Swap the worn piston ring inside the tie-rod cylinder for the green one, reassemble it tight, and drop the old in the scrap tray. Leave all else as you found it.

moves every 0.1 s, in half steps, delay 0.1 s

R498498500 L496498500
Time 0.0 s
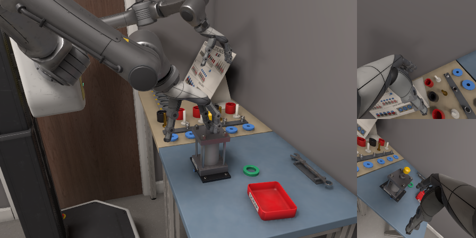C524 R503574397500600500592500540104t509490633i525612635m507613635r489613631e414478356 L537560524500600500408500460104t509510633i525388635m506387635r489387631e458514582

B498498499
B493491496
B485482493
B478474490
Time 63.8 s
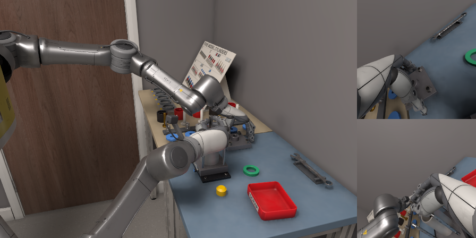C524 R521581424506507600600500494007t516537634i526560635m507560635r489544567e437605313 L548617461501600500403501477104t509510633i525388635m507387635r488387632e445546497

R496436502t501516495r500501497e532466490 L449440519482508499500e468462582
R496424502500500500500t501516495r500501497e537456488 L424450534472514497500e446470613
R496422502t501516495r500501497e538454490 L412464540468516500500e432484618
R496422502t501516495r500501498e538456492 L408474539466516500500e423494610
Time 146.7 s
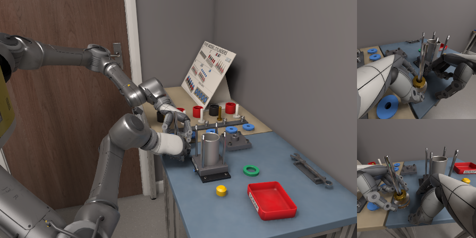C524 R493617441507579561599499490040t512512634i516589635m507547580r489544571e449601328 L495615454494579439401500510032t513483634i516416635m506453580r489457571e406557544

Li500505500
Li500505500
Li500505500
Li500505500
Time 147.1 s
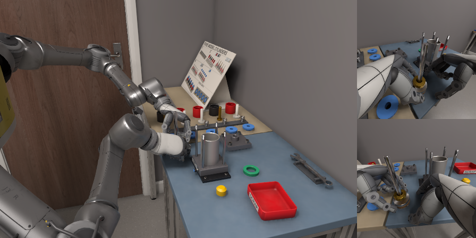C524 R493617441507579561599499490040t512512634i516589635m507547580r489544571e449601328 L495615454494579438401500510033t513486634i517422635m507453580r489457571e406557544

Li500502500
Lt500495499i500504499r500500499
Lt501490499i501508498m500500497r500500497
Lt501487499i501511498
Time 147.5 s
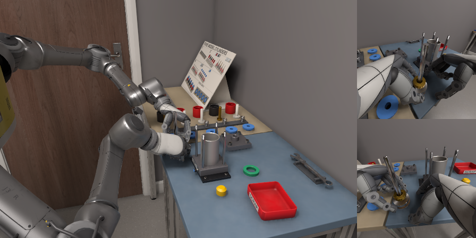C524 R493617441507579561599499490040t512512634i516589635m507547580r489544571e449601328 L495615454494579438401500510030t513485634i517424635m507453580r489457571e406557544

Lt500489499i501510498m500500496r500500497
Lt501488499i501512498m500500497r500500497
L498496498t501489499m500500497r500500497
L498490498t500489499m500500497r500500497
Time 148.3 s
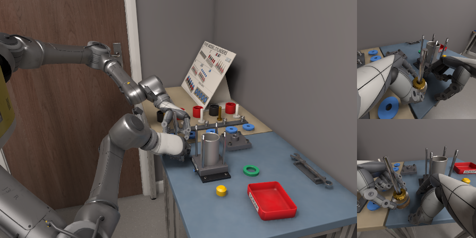C524 R493617441507579561599499490040t512512634i516589635m507547580r489544571e449601328 L495612454494579439401500510028t513483634i516425635m507453571r489456563e406554544

L498494498t500488499m500499497r500499498e504496498
Lt500488499e504498498
Lt500488498m500499499r500498499
L498494498t500488498
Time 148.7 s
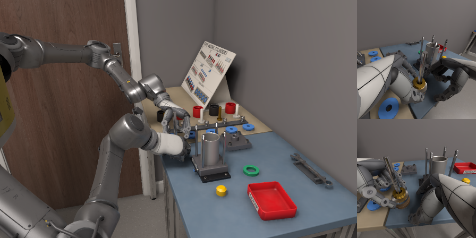C524 R493617441507579561599499490040t512512634i516589635m507547580r489544571e449601328 L495611454494579438401500510028t513483634i516425635m507452568r489455561e406553545

L498474500t500488498
L498448500t500488499
L500428498498500500500t500488499
R498498500 L500418498t500488499
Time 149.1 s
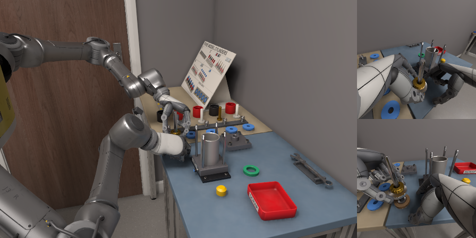C524 R493617441507579561599499490040t512512634i516589635m507547580r489544571e449601328 L495604454494578438401501510029t513484634i516425635m507452568r489453560e406549545

R501498512 L500414498498500502500t500487499
R501498524 L500414500498500502500t500487498
R502498532 L500418506t500487498
R502498534 L501426518498502500500t500487498
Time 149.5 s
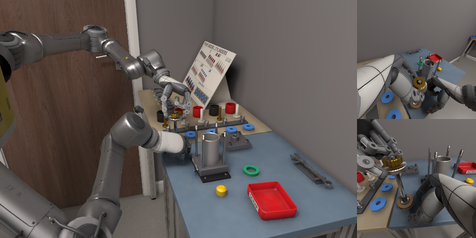C524 R493617445507579561599499490040t512512634i516589635m507547580r489544571e450601331 L495586454494577437400500510029t513483634i516425635m507452568r489453560e406537547

R502496532 L503456552t500488498
R501498526 L506486582t500488499
R501498516500500502500 L506498580t500488499e475474511
Re508492506 L505498558t500488499
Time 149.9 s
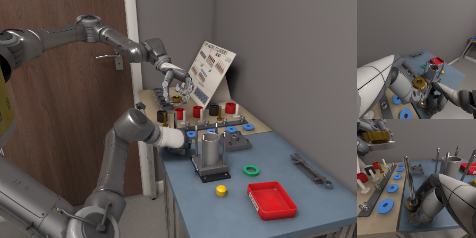C524 R494617452507579561599500490040t512512634i516589635m507547580r489544571e451601338 L497579467493577436401500510029t513483634i516425635m507452568r489453560e401526549

L501496526t500487498
Lt500487498
Lt500487498
Lt499488498
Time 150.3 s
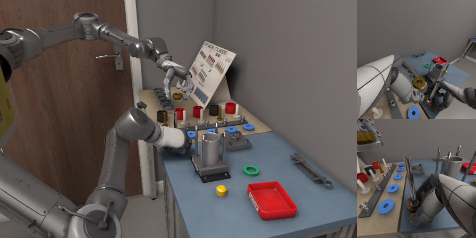C524 R494617452506579561599500490040t512512634i516589635m507547580r489544571e452601339 L497578473493577436401500511029t513483634i516425635m507452568r489453560e399524551

R498498498 Lt499488498
L498498498t499488498
Lt499488499
R498498498500502498500 Lt499488499
Rt500502500i500497500 Lt499488499
R498498498t500503500i500495500 Lt499487498
Lt499487498
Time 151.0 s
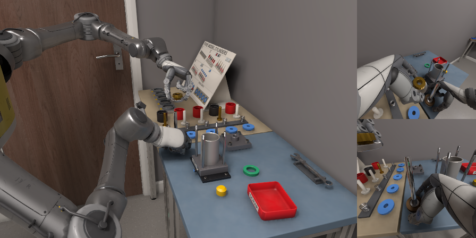C524 R494617452507579561599500489040t512512634i516589635m507547580r489544571e451601339 L497578473493577436401500511029t513484634i516425635m507452568r489453560e399524551

Rt500503500i500495500 Lt499487498
Ri500495500 Lt499488498
Ri500495500 Lt499488498
Rt500502500i500494500 Lt499488498
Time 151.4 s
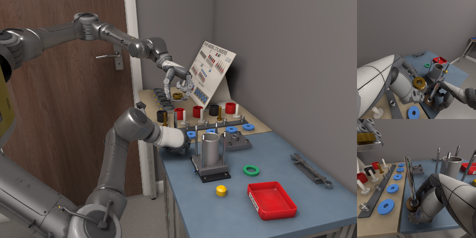C524 R494617452507579561599500489034t513515634i516583636m507547580r489544571e451601339 L497578473493577436401500511029t513483634i516425635m507452568r489453560e399524551

Rt500503500i500494500 Lt499487499
Rt500504500i500494500 Lt499487499
Rt499500500i500498500 Lt499488499
Rt500504500i501494499m500500499r500500499 Lt499487498
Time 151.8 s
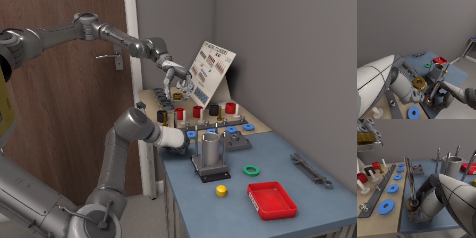C524 R494617452507579561599500489030t513517634i516578636m507547580r489544571e451601339 L497578473493577436401500511029t513483634i516425635m507452568r489453560e399524551

Rt500509499i501490498m500500497r500500497 Lt499487498
Rt500510499i501489498m500500496 Lt499487498
Rt501512499i501488498r500500497 Lt499488498
R498494498t500511499m500500497r500500497 Lt499488498
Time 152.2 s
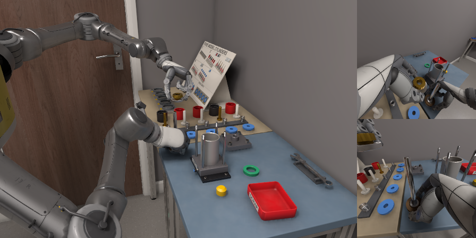C524 R494617452507579561599500489029t513517634i516577636m507547577r489544569e451601339 L497578473493577436401500511029t513483634i516425635m507452568r489453560e399524551

R498488498t500511499m500500497r500500497 Lt498488498
R498482498t500511499m500500497r500500497 Lt498487498
R498482498t500511498m500500497r500501497 Lt498487499
R498472498t501511498m500500497r500501497 Lt498487499
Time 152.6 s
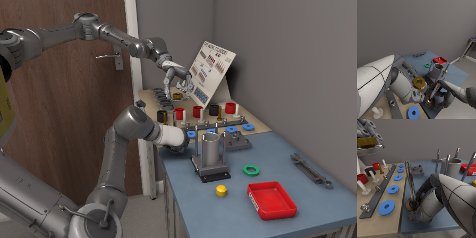C524 R494615452507579561599500489029t513517634i516577636m507547573r489544565e452600339 L497578473493577436401500511029t513483634i516425635m507452568r489453560e399524551

R498452498t500511499m500500497r500501497 Lt498488498
R498432498t500511499m500500497e528468509 Lt498487498
R500418498t501511499m500501498r500501498e535458512 Lt498487498
R500410498t501512499m500501498e535456516 Lt498487498
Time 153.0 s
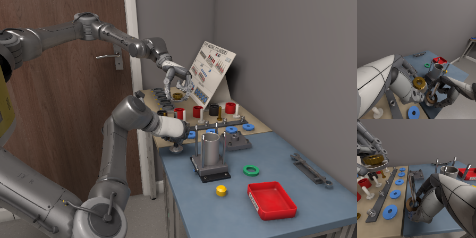C524 R494606452507579561599499489029t513517634i516576636m507547570r489545562e455597341 L497578473493577436401500511029t513483634i516425635m507452568r489453560e399524551

R498408498t501512499m500501499r499502499e533456520 Lt498488498
R498408498t501512499m500501499e533454520 Lt498488498
R498408498t501511499e533450522 Lt498488498
R511422481498496500500t501511498 Lt498487498
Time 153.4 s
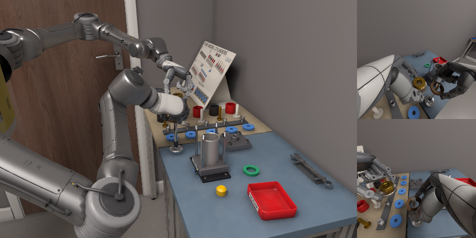C524 R494587452507579561599500489029t513517634i516576636m507548568r489547560e463587344 L497579473493577436401500511029t513484634i516425635m507452568r489453560e399524551

R538446450498490500500t501511498 Lt498487498
R558466425500486500500t501511498 Lt498487498
R566478413502486500500t501511499 Lt498488498
R568482411502486500500t500511499e489474404 Lt498488498
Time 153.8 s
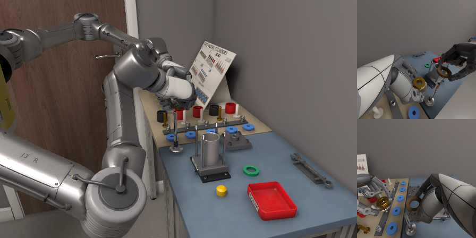C524 R501574443503579561600499495030t513517634i516576636m507549568r488547560e466579336 L497578473493577436401500511029t513483634i516425635m507452568r489453560e399524551

R568482413500486500500t500511499e490466410 Lt498488499
R568482413500486500500t501512499e488464420 Lt498487499
R570482412500484500500t501512499 Lt498487499
R570486412500484500500t501512499 Lt498487498
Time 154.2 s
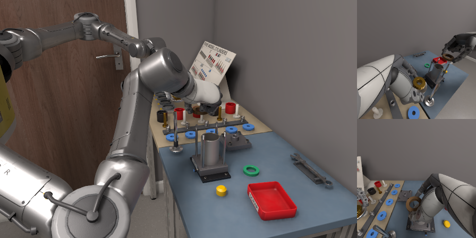C524 R516571424496579561600500506030t513517634i516576636m507549568r488547560e464572317 L497578473493577436401500511029t513484634i516425635m507452568r489453560e398524551

R570494412500486500500t501511499 Lt498487498
R570510416502486500500t501511499 Lt498487498
R568528422502484498500t501511499 Lt497488498
R565550431500484498500t501512499 Lt497488498
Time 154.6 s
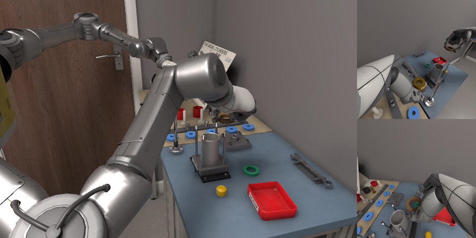C524 R531571406489579560598500518030t513517634i516576636m507549568r488547560e461566305 L497578473493577436401500511029t513483634i516425635m507452568r489453560e398524551

R561566441500486500500t501512499 Lt497487498
R556576449500486500500t501512499 Lt497487498
R554582453500486498500t501511498 Lt497487498
R552582455498486498500t501511498 Lt497487498
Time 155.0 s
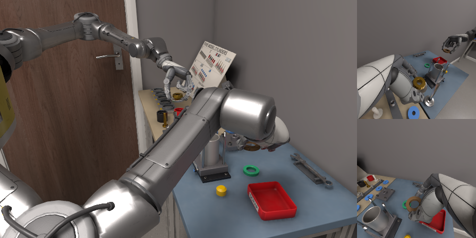C524 R545584393481579559595500530030t513517634i516576636m507549568r488547560e460567304 L497578473493577436401500510029t513484634i516425635m507452568r489453560e398524551

R548578460498486498500t500511498 Lt497487498
R538568468498490498500t500511499 Lt497487498
R521554481t500511499 Lt497487498
R506534492498498498500t500512499 Lt497487498
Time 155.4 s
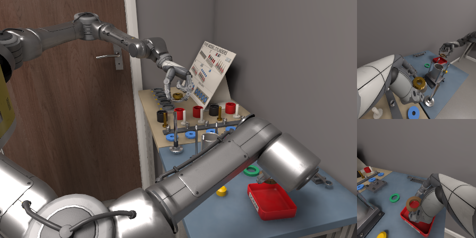C524 R555601384475579557592500540030t513517634i516576636m507549568r488547560e462569311 L497578472493577436401500511029t513483634i516425635m507452568r489453560e398524551

Rt501512499 Lt497487498i502511498
Rt500512499 Lt497487498
Rt500511499 Lt497488498
R498498500500502500500t500511499 Lt496488498
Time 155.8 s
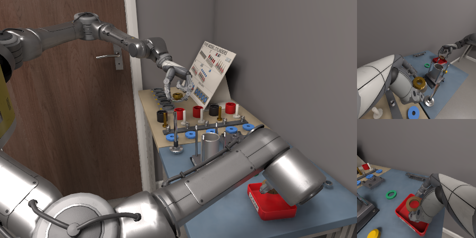C524 R556606383475579556591500541030t513517634i516576636m507549568r488547560e463571313 L497578472493577436401500511029t513483634i517425635m507452568r489453560e398524551

Rt500512499 Lt497488498
Rt501512498 Lt497488498
R498506500t501512498 Lt497488498
R498520500t500512498 Lt497488498
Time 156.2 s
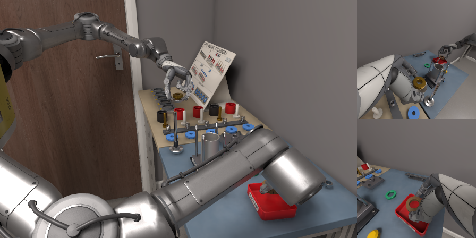C524 R556606383476579556592500540030t513517634i516576636m507549568r488547560e463571313 L497578473493577436401500511028t513483634i517425636m507452568r489453560e398524551

R498522500t500506500i501495499 Lt497488498
R498510500t500500501i500499500 Lt497488498
Rt500499500i500501500 Lt497488498
Lt497488498
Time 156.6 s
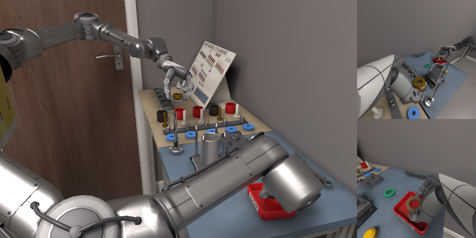C524 R556610383476579556592500540031t513516634i516577636m507549568r488547560e462573314 L497578473493577436401500511028t513483634i517425636m507452568r489453560e398524551

Rt500499500i500501500 Lt497488498
Rt500499500i500501500 Lt497488498
Rt499495500i500505500m500500501 Lt497488498
Rt499495500i500510500m500499506r500498505 Lt497488498
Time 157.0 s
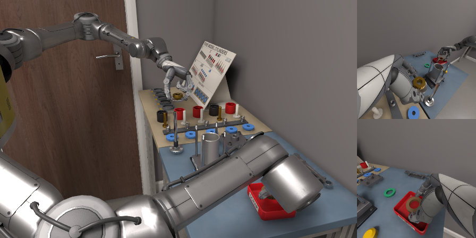C524 R556610383476579556592500540033t513514634i516578636m507549568r488547560e462573314 L497578473493577436401500511028t513483634i517425636m507452568r489453560e398524551

Rt499497500r500499505 Lt497488498
Rt500501500m500500506r500499506 Lt497488498
Ri500501500m500500506r501499506 Lt497488498
Rt500503500m500499506 Lt497488498
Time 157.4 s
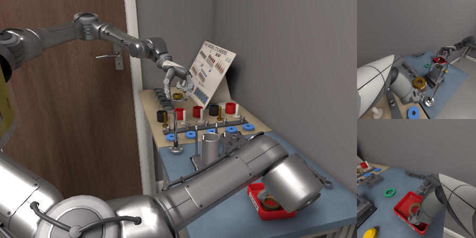C524 R556610383476579556592500540041t512511634i516588636m507548574r488546565e462573314 L497578473493577436401500511028t513483634i517425636m507452568r489453560e398524551

Rr501498504 Lt497488498
Rr500499502 Lt497488498
Rm500500501 Lt497488498
Lt497488498
Lt497488498
Lt497488498
Lt497488498
Lt497488498
R498484500t500499499i500502499 Lt497488498
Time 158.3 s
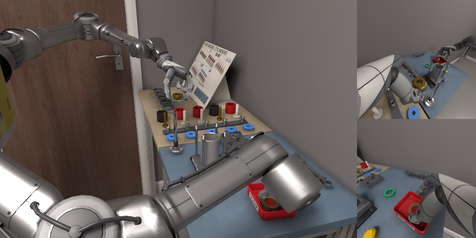C524 R556610383476579556592500540038t512513634i516588636m507547580r489544571e462573314 L497578473493577436401500511028t513483634i517425636m507452568r489453560e398524551

R496462504 Lt497488498
R493458528498504498500 Lt497488498
R489478565494508498500t500499500i500501500 Lt497488498
R487498595490512497500 Lt497488498
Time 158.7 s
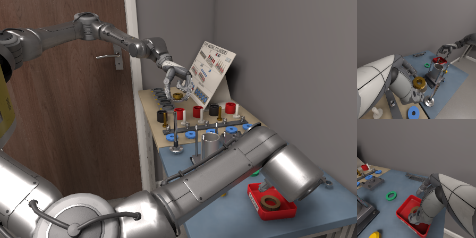C524 R556605385477580556592500539039t512513634i516589635m507547580r489544571e463571313 L497578472493577436401500511028t513483634i517425636m507452568r489453560e398524551

R485508607488514497500e514510547 Lt497488498
R483512605490514497500e515514555 Lt497488498
R485512601490514495500e513518563 Lt497488498
R486516581492512494500e509520560 Lt498488498
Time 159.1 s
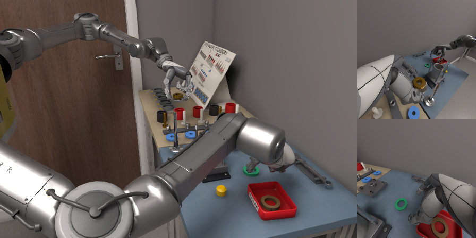C524 R554606407483584551595501530040t512512634i516590635m507547580r489544571e465573322 L497579473493577436401500511028t513483634i517425636m507452568r489453560e398524551

R491522553496508496500 Lt498488498
R495520522498504498500 Lt498488498
R496512506 Lt498488499
Lt498488499
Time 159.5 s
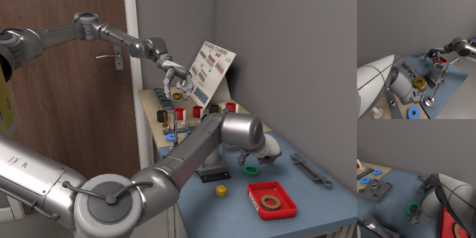C524 R553611419488587548597500524040t512512634i516590635m507547580r489544571e466577330 L497578473493577436401500511028t513483633i517425636m507452568r489453560e398524551

Lt498488499
Lt498488498
R498506500t500502500i500498500 Lt498488498
R498522500t500503500i501495500 Lt498488498
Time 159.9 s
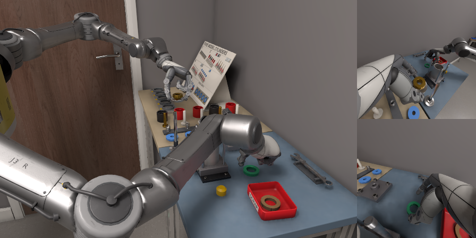C524 R553611419488587548597500524040t512512634i516590635m507547580r489544571e466577330 L497578473493577436401500511029t513483634i517425636m507452568r489453560e398524551

R498532500t500499500i500498500 Lt498488498
R498534498t500499500i500499500 Lt498488498
R498524498t500504500i500495500m500500499r500500499 Lt498488498
R498510498t500499500i500501500m500500501r500500501 Lt498488498
